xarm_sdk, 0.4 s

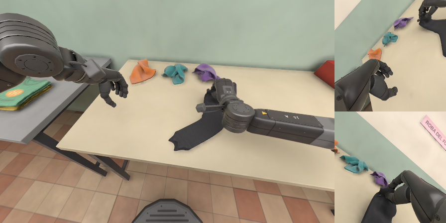R 618 -216 71, 68 -9 -73, 72 -9 69, 0, tips 15 38 125, 21 54 126, 9 54 128, -13 48 122, -27 49 110. L 498 171 132, 0 1 -100, -92 39 0, 37, tips 15 -21 124, 21 -72 125, 4 -73 125, -13 -73 121, -28 -75 109. Base. Head 0 34. Camera 206 0 398, 66 0 -75, 0 -100 0
right.set_servo_cartesian([618.1, -215.9, 71.1, 136.6, -0.1, 82.7])
right.set_gripper_position(3)
right.move_thumb(15.4, 38.4, 125.1)
right.move_index(20.8, 53.6, 126.4)
right.move_middle(9.3, 53.9, 128.0)
right.move_ring(-13.0, 47.5, 121.8)
right.move_little(-27.2, 48.8, 109.5)
left.set_servo_cartesian([497.6, 171.2, 132.5, 179.9, 0.4, -113.1])
left.set_gripper_position(325)
left.move_thumb(15.1, -20.8, 124.2)
left.move_index(21.0, -72.3, 125.1)
left.move_middle(4.2, -72.7, 125.4)
left.move_ring(-12.7, -73.0, 121.5)
left.move_little(-27.6, -74.6, 109.2)
base.move(0.0, 0.0, 0.0)
head.move(-0.1, 34.4)

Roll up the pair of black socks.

right.set_servo_cartesian([590.0, -211.5, 63.7, 134.4, 0.0, 82.7])
right.set_gripper_position(0)
right.move_thumb(19.4, 75.3, 106.4)
right.move_index(19.3, 31.4, 116.1)
right.move_middle(5.4, 38.9, 119.9)
right.move_ring(-12.9, 47.6, 121.9)
right.move_little(-27.1, 48.7, 109.5)
left.set_servo_cartesian([497.4, 171.1, 132.8, 179.9, 0.4, -113.1])
left.set_gripper_position(326)
left.move_thumb(15.0, -20.9, 124.2)
left.move_middle(3.8, -72.1, 124.5)
left.move_ring(-12.5, -73.3, 121.4)
left.move_little(-27.8, -74.3, 108.9)
base.move(0.0, 0.1, 0.0)
